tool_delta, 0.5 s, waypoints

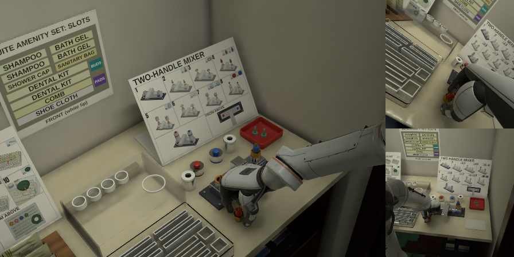R 76 938 746, 0 100 -2, -66 1 75, 24, tips 21 35 177, 22 98 178, 9 62 105, -14 57 94, -30 55 85. Base. Camera 964, -4 64 77, 100 6 0

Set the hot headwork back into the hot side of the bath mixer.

R500500500500500500493t500506500i500496500m500500500r500500500l501500500 B500500500
